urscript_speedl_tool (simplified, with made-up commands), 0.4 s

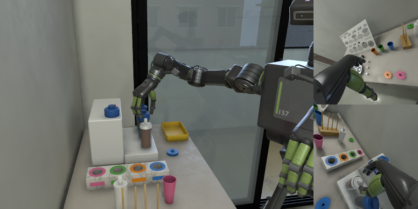R -46 353 951, 1 100 0, -79 1 -61, 41, tips 15 18 124, 24 75 125, 6 75 126, -10 40 66, -22 39 60. L 279 277 415, 0 100 0, 79 0 61, 96, tips 15 12 123, 21 -106 124, 4 -106 125, -13 -107 122, -28 -104 102. Base. Camera 553, 0 32 95, 100 0 0

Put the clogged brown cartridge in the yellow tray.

right: speedl(in_tool([0.000, -0.002, 0.055, 0.00, 0.00, 0.00]), a=5)
right: rq_move(197)
right: set_thumb([0.000, 0.012, 0.000])
right: set_index([0.000, -0.011, 0.000])
right: set_middle([0.000, -0.014, 0.000])
right: set_ring([0.000, 0.000, 0.000])
right: set_little([0.000, 0.000, 0.000])
left: speedl(in_tool([0.000, 0.000, 0.000, 0.00, 0.00, 0.00]), a=5)
left: rq_move(0)
left: set_thumb([0.000, 0.000, 0.000])
left: set_index([0.000, 0.000, 0.000])
left: set_middle([0.000, 0.000, 0.000])
left: set_ring([0.000, 0.000, 0.000])
left: set_little([0.000, 0.000, 0.000])
set_base([0.000, 0.000, 0.000])
